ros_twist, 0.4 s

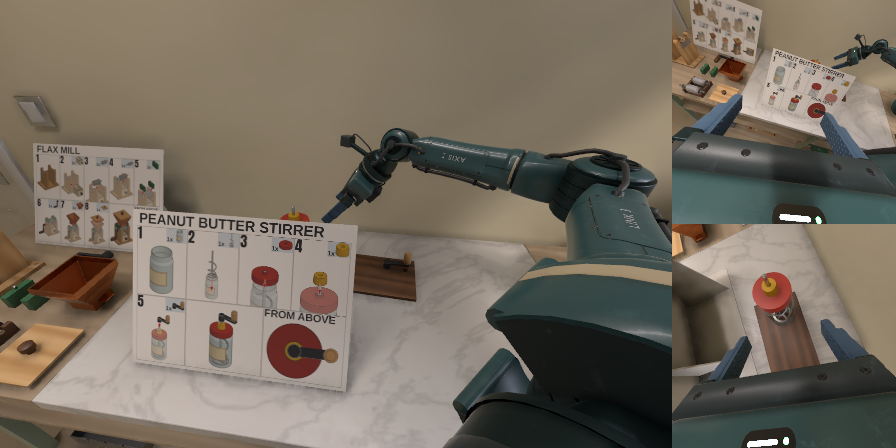R 551 -398 195, 52 37 -77, 58 -82 -1, 98. L 314 206 459, 65 -55 -52, -64 -77 2, 110. Base. Head -37 35. Camera 99 -54 537, 65 -50 -57, -61 -79 0

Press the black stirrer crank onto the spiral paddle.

right_twist: {linear: {x: -0.145, y: -0.148, z: -0.135}, angular: {x: -0.16, y: 0.24, z: -0.12}}
right_gripper: {position: 0.098}
left_twist: {linear: {x: 0.000, y: 0.000, z: 0.000}, angular: {x: 0.00, y: 0.00, z: 0.00}}
left_gripper: {position: 0.110}
cmd_vel: {linear: {x: 0.000, y: 0.000}, angular: {z: 0.000}}
head: {pan: 0.00, tilt: 0.00}
